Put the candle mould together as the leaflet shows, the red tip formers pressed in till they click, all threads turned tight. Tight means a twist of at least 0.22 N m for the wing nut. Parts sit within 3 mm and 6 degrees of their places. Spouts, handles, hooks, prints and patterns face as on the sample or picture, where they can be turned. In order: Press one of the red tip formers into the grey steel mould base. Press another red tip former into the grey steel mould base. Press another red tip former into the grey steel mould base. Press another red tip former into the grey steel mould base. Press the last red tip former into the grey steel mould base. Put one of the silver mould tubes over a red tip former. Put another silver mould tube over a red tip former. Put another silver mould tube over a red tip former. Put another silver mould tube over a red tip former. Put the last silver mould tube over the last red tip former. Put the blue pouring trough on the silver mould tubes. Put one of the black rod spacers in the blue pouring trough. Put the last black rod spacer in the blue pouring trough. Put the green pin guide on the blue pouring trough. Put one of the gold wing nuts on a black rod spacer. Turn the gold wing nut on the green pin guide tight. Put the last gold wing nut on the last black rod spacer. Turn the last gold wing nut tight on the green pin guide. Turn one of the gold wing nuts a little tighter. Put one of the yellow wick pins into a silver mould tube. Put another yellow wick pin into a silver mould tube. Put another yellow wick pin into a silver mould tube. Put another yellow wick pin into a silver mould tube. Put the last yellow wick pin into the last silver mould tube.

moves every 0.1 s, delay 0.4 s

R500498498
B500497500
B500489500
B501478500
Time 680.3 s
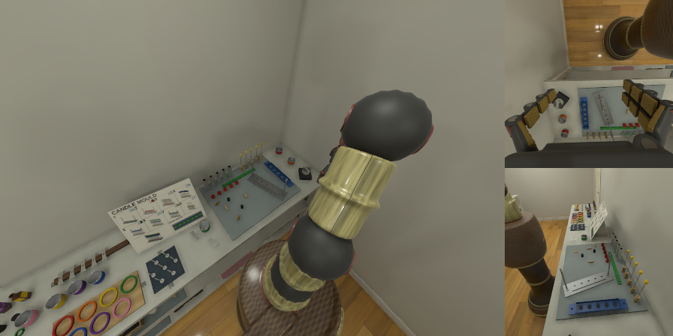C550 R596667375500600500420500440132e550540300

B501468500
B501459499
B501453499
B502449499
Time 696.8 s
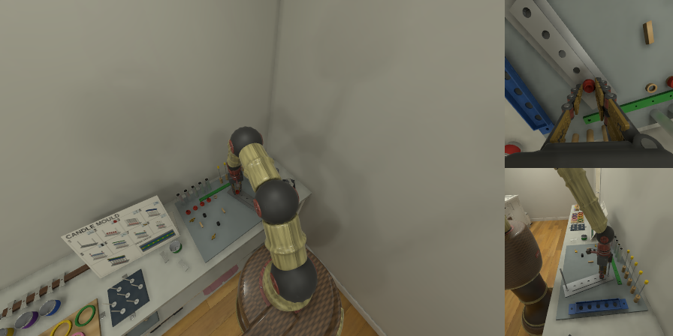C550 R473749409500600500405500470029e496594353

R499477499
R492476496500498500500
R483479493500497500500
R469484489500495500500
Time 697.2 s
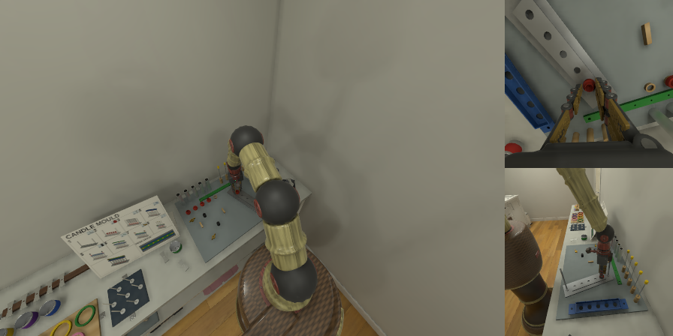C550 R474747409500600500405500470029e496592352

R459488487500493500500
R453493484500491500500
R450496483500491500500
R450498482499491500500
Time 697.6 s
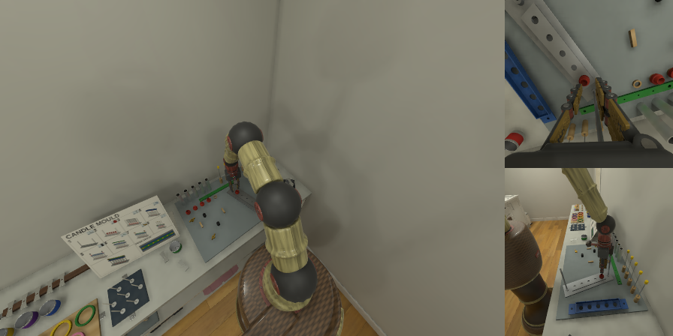C550 R468738408500600501406500467029e495586348

R450499484500491500500
R453503485500491501500
R457508485500492501500
R466512489500493501500
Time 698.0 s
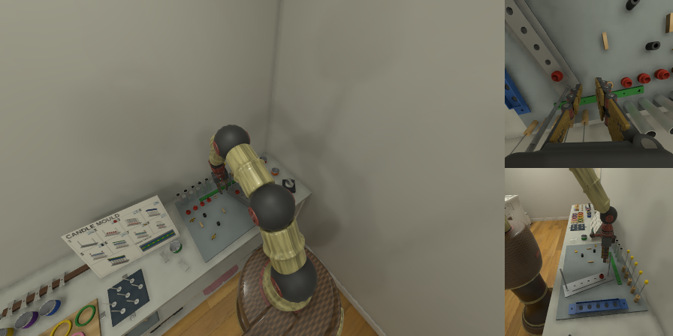C550 R449736402501600501410501456029e486586344

R477515492500495501500
R489514495
R497509498
R501503500
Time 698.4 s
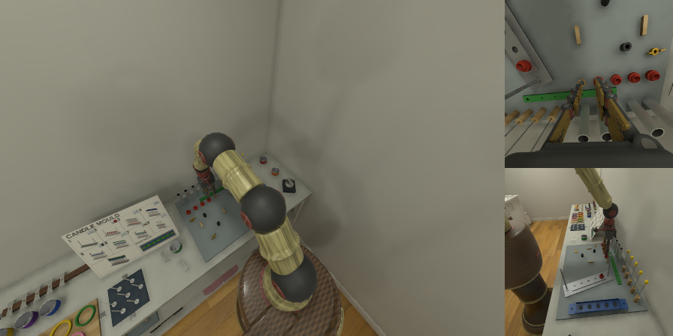C550 R430738396501600501417501445029e475590340

R502500500
hold
hold
hold
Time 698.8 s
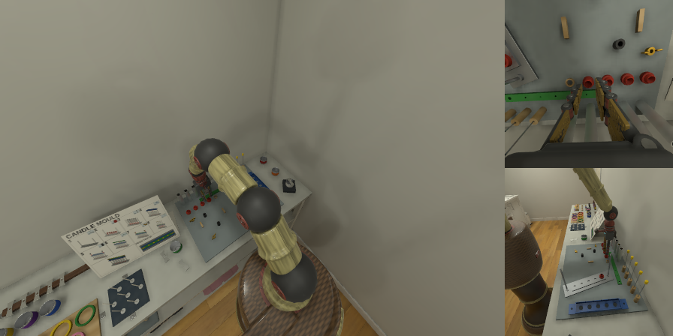C550 R425744394500600500418501442029e470595340

hold
R503498501
hold
hold
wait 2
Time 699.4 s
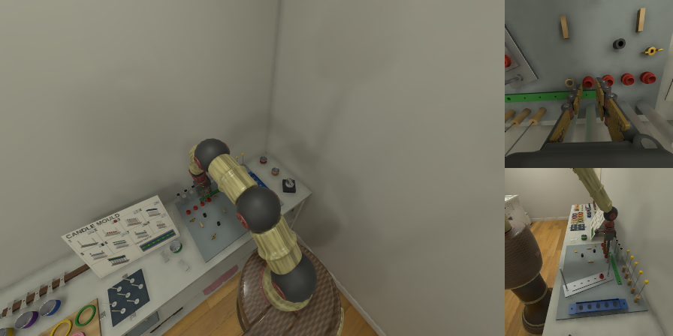C550 R425744394500600501418500442029e470596340

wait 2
R501502499
R501505499
R501510499
R501512500
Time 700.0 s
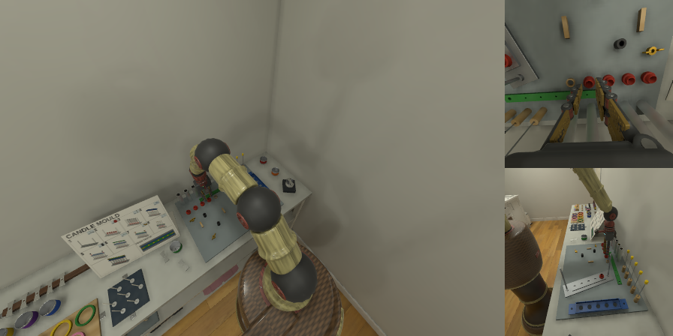C550 R426744394500600501418500442029e470596340

R502512499
R502507500
R501502500
hold
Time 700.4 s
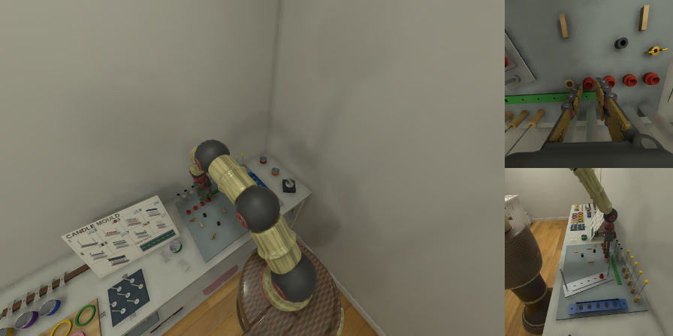C550 R425747394500600500418500442029e469597341

hold
hold
R502499500500500500482
hold
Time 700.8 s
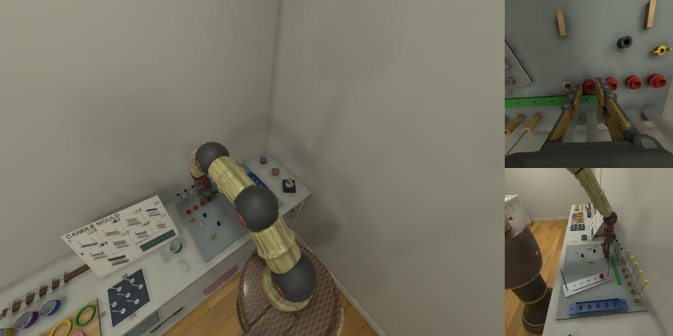C550 R425751394500600500418500442029e469600342

hold
hold
hold
R501499499
hold
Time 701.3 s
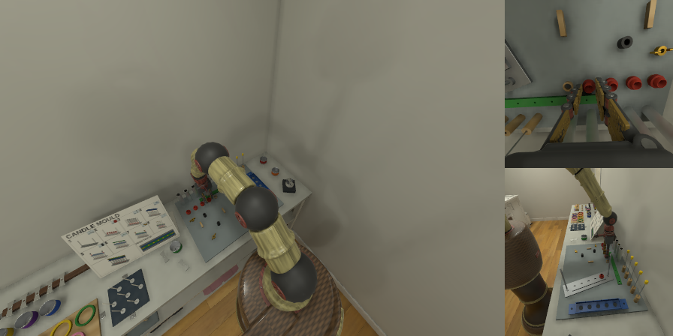C550 R425751394500600500418500442029e469601342

hold
hold
R502498500
R502494500
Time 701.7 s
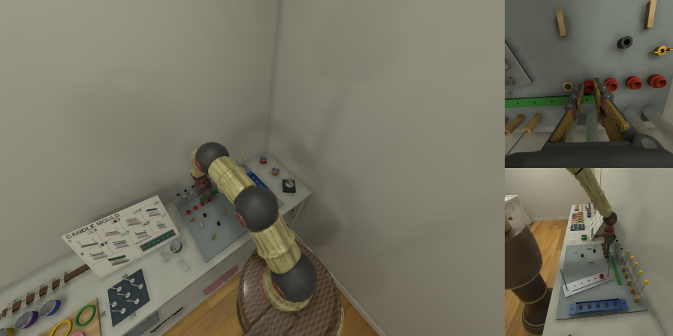C550 R425751394500600501418500442019e469601342

R503489500
R509482501
R519478502
R533479505
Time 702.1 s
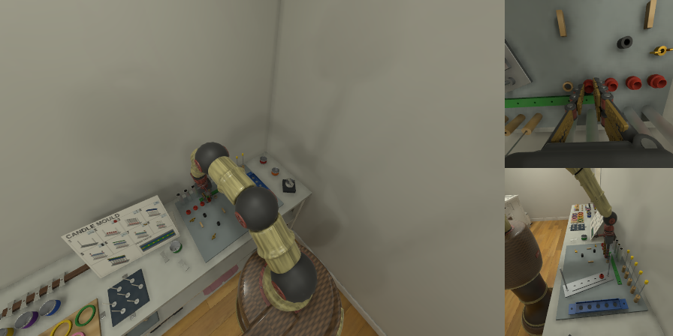C550 R425751394500600500418500442019e469601342

R546484506
R555489507
R557492508
R558494508
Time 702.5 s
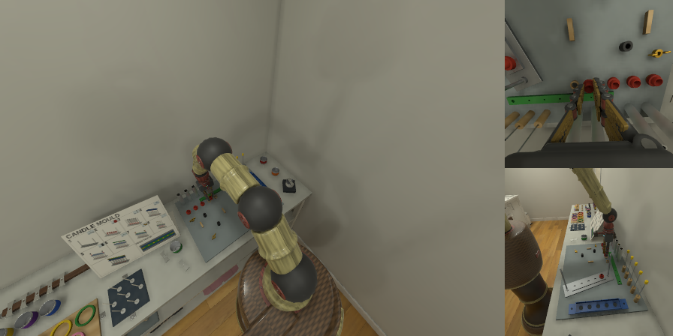C550 R431744395500600501418500442019e472595341

R558496508
R557497508
R554499507
R546504505
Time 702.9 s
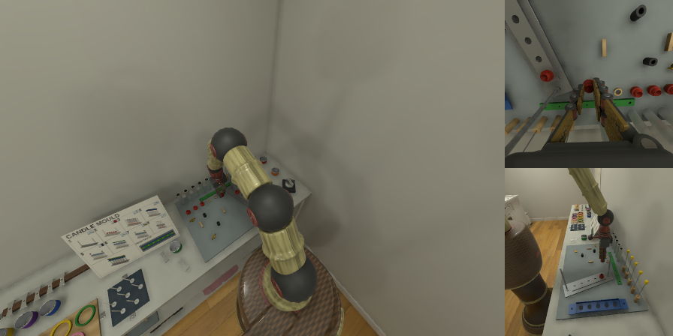C550 R452741398499600501418500442019e483588343

R536507505
R522509503
R510508501
R503504499
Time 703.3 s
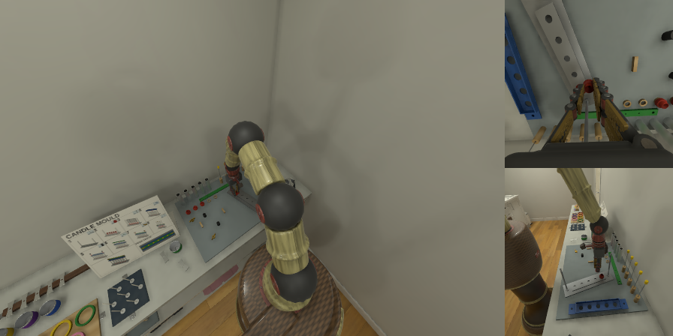C550 R474740402499600500418500442019e496584346

hold
hold
hold
hold
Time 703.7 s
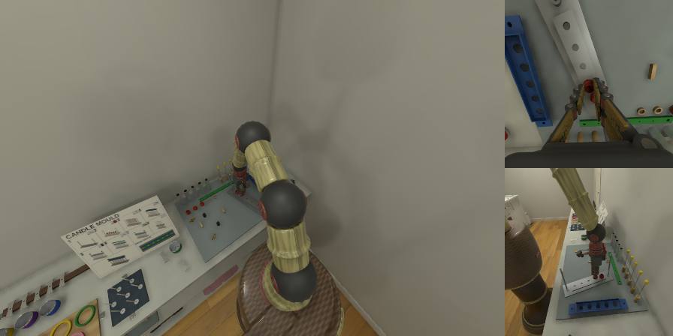C550 R482744403500600500418500442019e501586349

R499499498
hold
R499499498
hold
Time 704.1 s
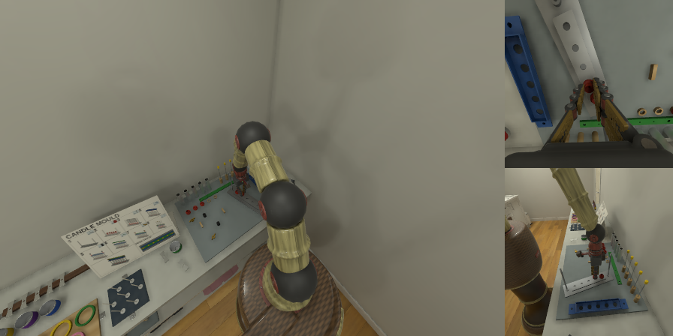C550 R483744403500600501418500442019e501586349

hold
hold
hold
hold
hold
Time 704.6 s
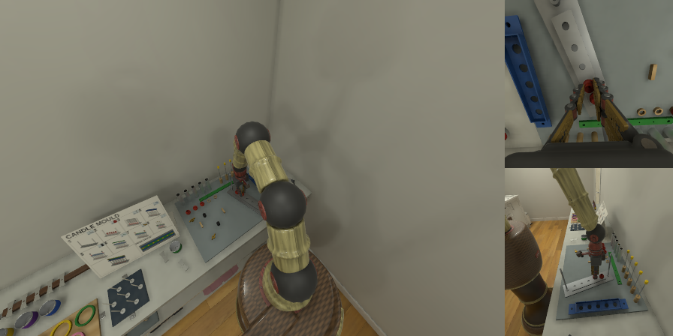C550 R482745403500600500418500442019e501587349

R500500499
R500501499
R500502499
R500502499
R500503499
R500504499
R500504499
R500504498
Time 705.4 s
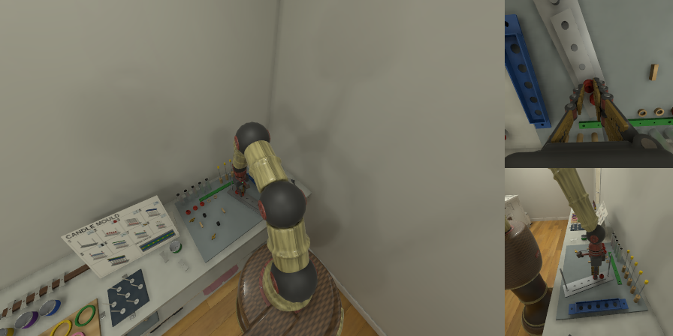C550 R482746403500600500418500442019e501587350

R501506498
R501509497
R501512496
R502516495
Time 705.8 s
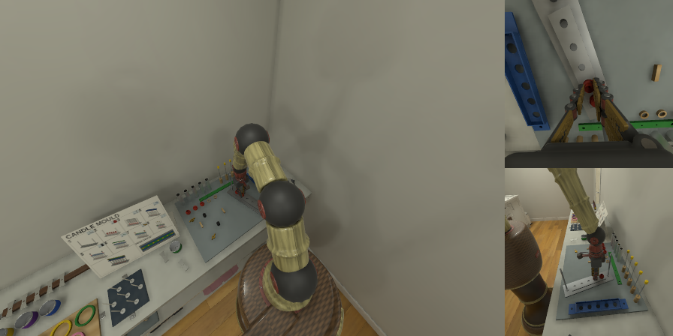C550 R482748403500600500418500442019e500589351

R502516495
hold
hold
R501510496
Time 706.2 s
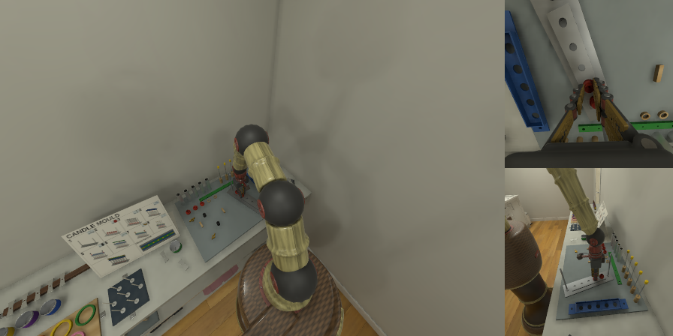C550 R481749404500600501418501443019e500591353

R501504497
R501500498
R500497498
hold
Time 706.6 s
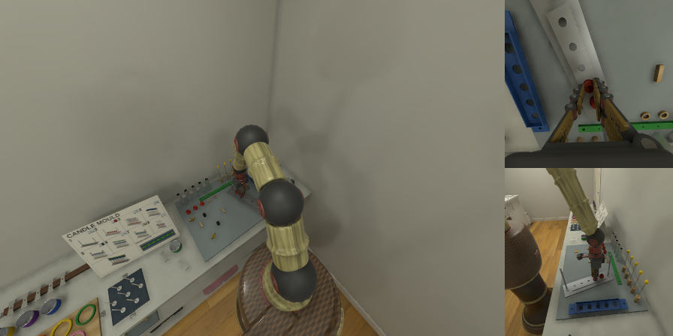C550 R481750405500600501418501443019e499591354

hold
R500497499500500500510
R500498499500500500509
hold
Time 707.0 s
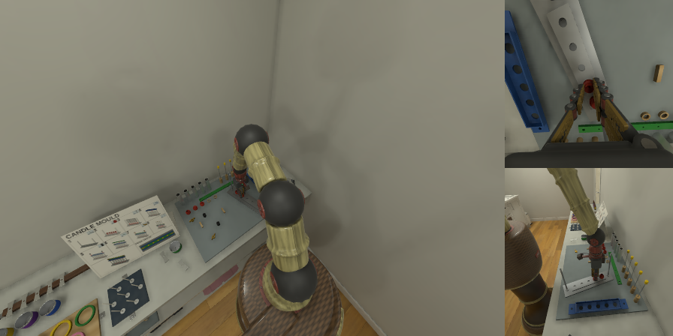C550 R482749403500600501418500443019e500590351

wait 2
R500498498
R501494498
R501489498
R500482499
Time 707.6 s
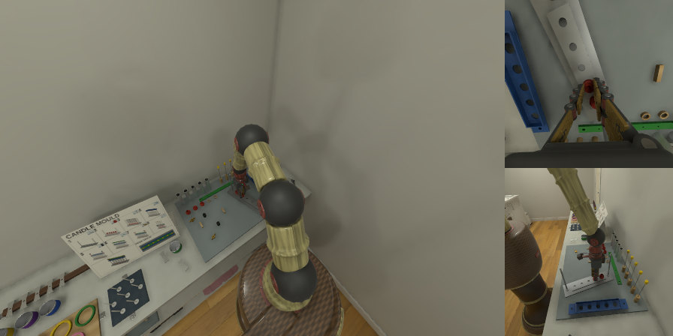C550 R482749403500600501418500443022e500590351

R497478498
R488478497
R477482493
R464487490
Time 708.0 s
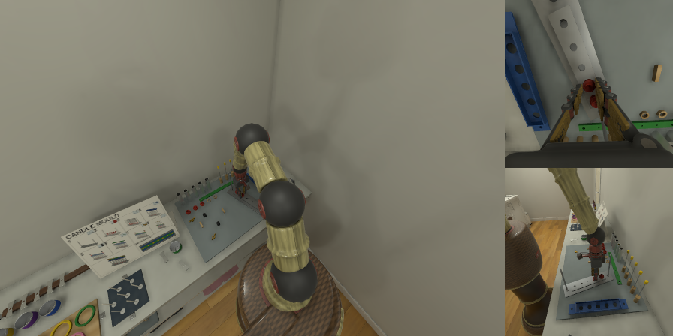C550 R482748403500600501418500443028e501589350

R454491487
R448495486
R446497486
R447499486
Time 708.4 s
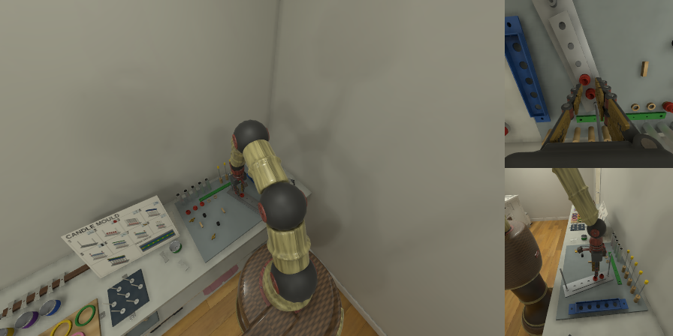C550 R477740402500600501418500443028e498583347

R448499486500499501500
R448500486
R447501487
R448503488
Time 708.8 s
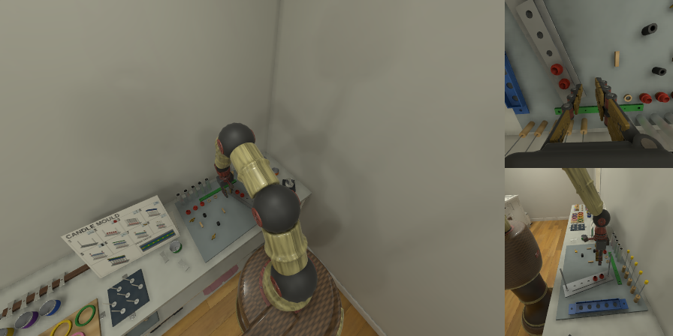C550 R457738397501600501418501443028e488584342

R452505488
R460507490
R470509492
R483509495
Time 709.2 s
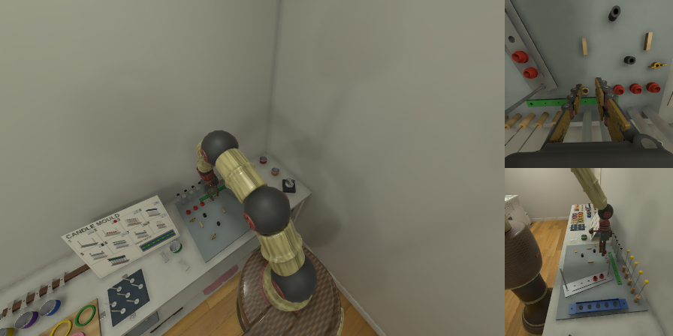C550 R435738391501600501419501442028e476587338

R493507497
R499503499
hold
hold
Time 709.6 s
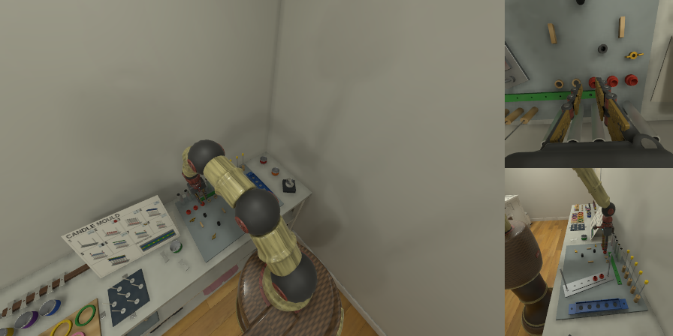C550 R418742387501600500419501442028e466594336

hold
hold
hold
hold
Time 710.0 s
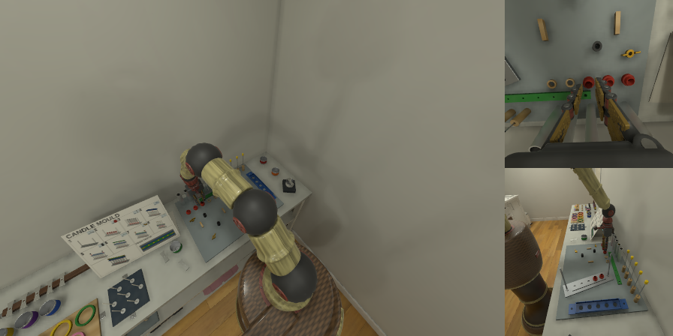C550 R416744387500600500419500442028e465596335

R503498501
hold
hold
hold
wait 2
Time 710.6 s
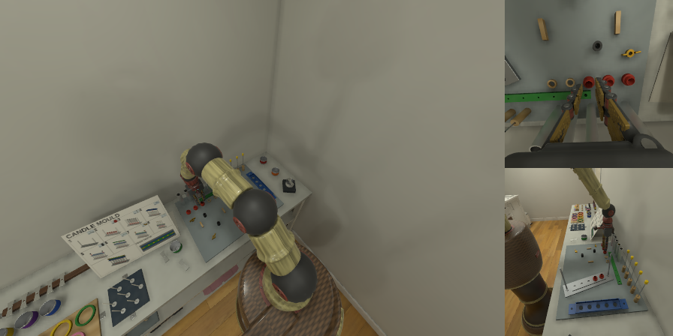C550 R416744387500600500419500442028e465596336

hold
R501501499
R501505499
R501510499
R501513499
R502512499
R502508499
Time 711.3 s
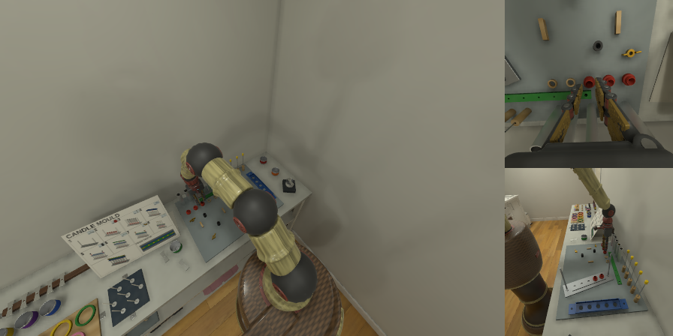C550 R416744387500600501419500442028e465596336

R501502500
hold
hold
hold
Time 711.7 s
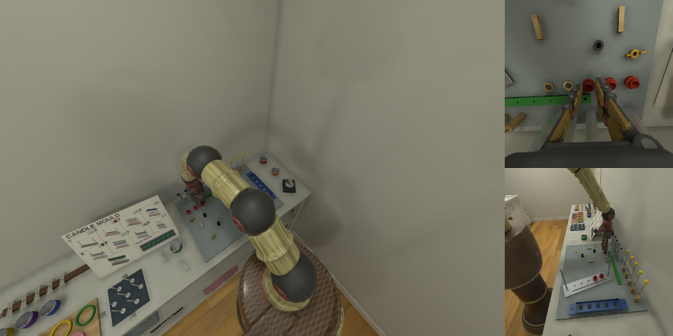C550 R416750387500600500419500442028e464600337

R502499500500500500483
hold
hold
hold
hold
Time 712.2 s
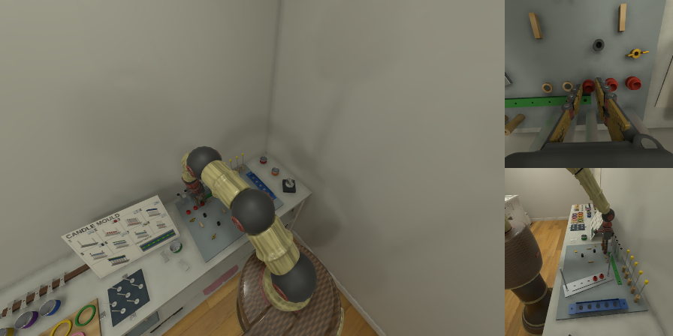C550 R416751387500600501419500442028e463601337

R501499499
hold
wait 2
R502497500
R502494500
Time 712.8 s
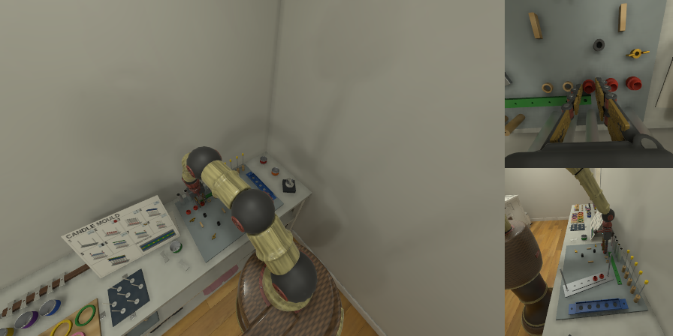C550 R416751387500600500419500442028e463601337

R502488500
R507481500
R514476501
R529479503
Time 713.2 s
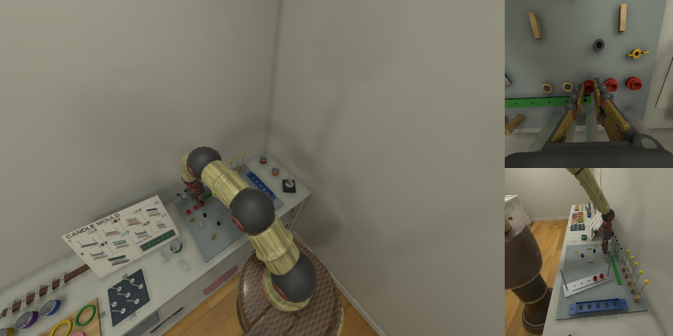C550 R416751387500600500419500442019e463601337

R542485505
R552492506499499500500
R555495508
R557497507
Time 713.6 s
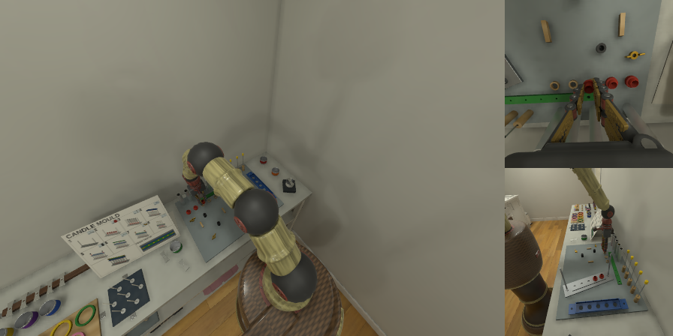C550 R419744387500600501419500442019e466596336

R556496506
R556495506
R557496506
R557496507
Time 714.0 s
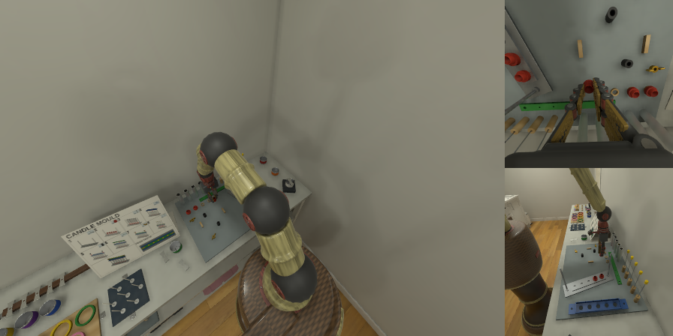C550 R440741390499600500419499441019e476588338

R556497506
R554496507
R552498506500499499500
R544503505
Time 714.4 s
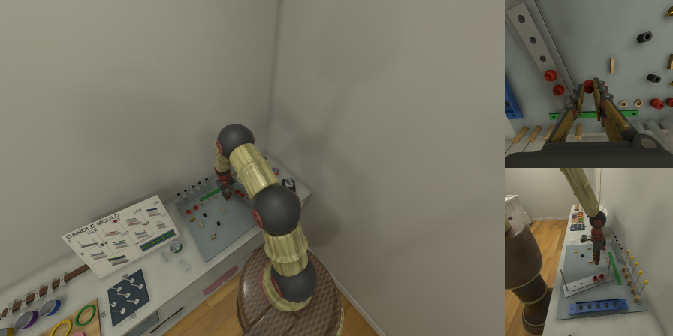C550 R463740393499600500419499441019e489583342

R533509503
R519511501
R507509500
R501504499
